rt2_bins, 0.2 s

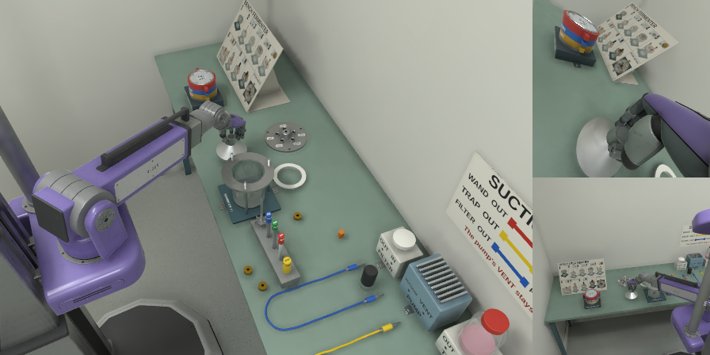R 564 350 894, 0 0 -100, 82 57 0, 24, tips 16 27 122, 21 66 123, 4 66 123, -12 60 120, -27 61 108. Base. Camera 147 -759 2017, 30 59 -75, 89 -45 0

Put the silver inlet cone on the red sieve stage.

0 130 155 150 128 128 128 229 128 130 127 128 127 128 127 127 128 128 128 128 128 128 128 128 128 128
